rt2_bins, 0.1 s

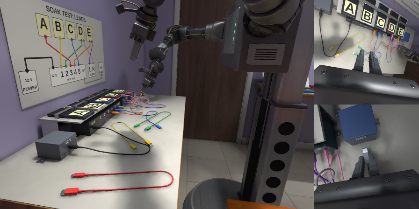R 603 -250 48, 50 -2 -87, -3 -100 1, 13. L 501 235 304, 39 -28 -87, 0 -95 31, 14. Base. Camera 314 873 321, 15 -95 -29, -99 -16 2

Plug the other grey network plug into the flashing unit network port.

0 129 127 126 128 128 128 255 128 128 128 128 128 128 223 128 128 128
